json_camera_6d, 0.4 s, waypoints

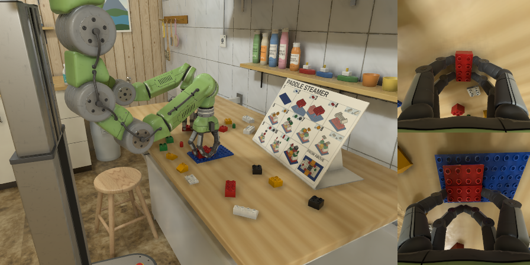R 29 76 1098, 2 93 36, 90 -18 40, 56, tips 18 -35 146, 18 37 146, -18 4 145, -18 -5 146. L -49 -32 1400, 2 93 36, 4 -36 93, 29, tips 19 22 147, 18 -22 147, -18 -22 147, -18 22 147. Base. Camera 1360, -2 -93 -36
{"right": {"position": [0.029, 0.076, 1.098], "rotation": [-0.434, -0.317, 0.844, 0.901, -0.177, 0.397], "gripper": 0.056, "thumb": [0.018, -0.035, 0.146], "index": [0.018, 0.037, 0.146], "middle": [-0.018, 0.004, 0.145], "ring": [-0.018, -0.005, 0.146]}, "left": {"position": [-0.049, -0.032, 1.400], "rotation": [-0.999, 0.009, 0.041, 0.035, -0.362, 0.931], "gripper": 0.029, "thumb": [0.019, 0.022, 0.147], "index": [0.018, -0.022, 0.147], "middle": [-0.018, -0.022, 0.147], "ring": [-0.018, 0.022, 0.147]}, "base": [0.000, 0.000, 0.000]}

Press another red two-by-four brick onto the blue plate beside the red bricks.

{"right": {"position": [0.029, 0.085, 1.101], "rotation": [-0.433, -0.316, 0.844, 0.901, -0.175, 0.397], "gripper": 0.041, "thumb": [0.018, -0.001, 0.134], "index": [0.018, -0.013, 0.124], "middle": [-0.018, -0.036, 0.113], "ring": [-0.018, 0.035, 0.113]}, "left": {"position": [-0.048, -0.031, 1.400], "rotation": [-0.999, 0.008, 0.041, 0.035, -0.362, 0.932], "gripper": 0.010, "thumb": [0.019, -0.012, 0.128], "index": [0.018, 0.024, 0.119], "middle": [-0.018, 0.023, 0.119], "ring": [-0.018, -0.023, 0.119]}, "base": [0.000, 0.000, 0.000]}
